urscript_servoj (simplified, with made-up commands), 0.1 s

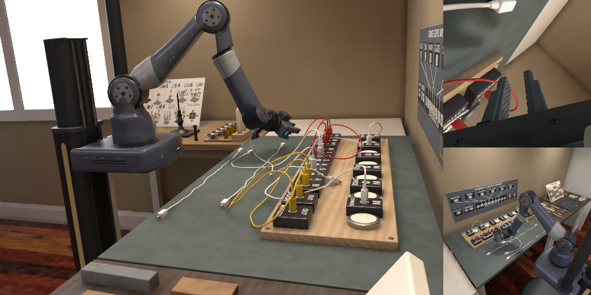R joints -14 59 96 119 57 -124, 549 288 897, 41 85 -33, -67 53 52, 21. Torso joints 525. Base. Camera 815 -1194 1187, -34 91 -22, 94 33 -7
servoj([-0.2405, 1.0371, 1.6805, 2.0821, 0.9910, -2.1626])
rq_move(207)
set_torso([0.525])
set_base([0.000, 0.000, 0.0000])

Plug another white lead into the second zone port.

servoj([-0.2389, 1.0380, 1.6796, 2.0937, 1.0223, -2.3318])
set_base([0.000, 0.000, -0.0001])
